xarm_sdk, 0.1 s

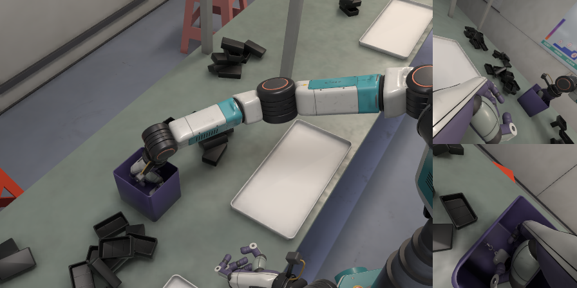R 720 -295 43, -21 21 -96, 67 -68 -29, 24, tips 17 18 106, 17 78 105, 6 36 87, -9 31 78, -18 32 69. L 546 -9 153, 8 -94 -33, -96 -16 22, 7, tips 17 -29 104, 18 -67 105, 7 -36 86, -9 -31 78, -18 -32 70. Camera 669 436 1020, -12 -66 -74, -98 19 0
right.set_servo_cartesian([719.8, -295.3, 42.5, -163.0, 0.0, 44.7])
right.set_gripper_position(216)
right.move_thumb(16.6, 18.3, 106.1)
right.move_index(16.6, 77.6, 104.9)
right.move_middle(6.1, 36.2, 86.6)
right.move_ring(-8.5, 31.1, 77.9)
right.move_little(-17.6, 31.9, 69.3)
left.set_servo_cartesian([546.3, -9.0, 152.7, 146.6, -66.9, -49.4])
left.set_gripper_position(68)
left.move_thumb(17.4, -28.9, 103.7)
left.move_index(17.6, -66.6, 105.2)
left.move_middle(6.7, -36.2, 86.2)
left.move_ring(-9.1, -31.3, 78.4)
left.move_little(-18.3, -32.1, 69.9)

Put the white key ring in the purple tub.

right.set_servo_cartesian([720.1, -295.3, 82.8, -163.0, 0.0, 44.7])
right.set_gripper_position(213)
right.move_thumb(16.3, 18.0, 106.6)
right.move_index(15.8, 78.2, 104.9)
right.move_middle(6.3, 35.7, 86.5)
right.move_ring(-8.5, 31.0, 76.9)
right.move_little(-17.6, 32.9, 70.3)
left.set_servo_cartesian([546.2, -9.0, 152.6, 146.7, -66.9, -49.4])
left.set_gripper_position(69)
left.move_index(17.3, -67.3, 105.3)
left.move_middle(6.6, -36.3, 86.4)
left.move_ring(-9.2, -31.1, 77.7)
left.move_little(-18.0, -32.6, 70.3)
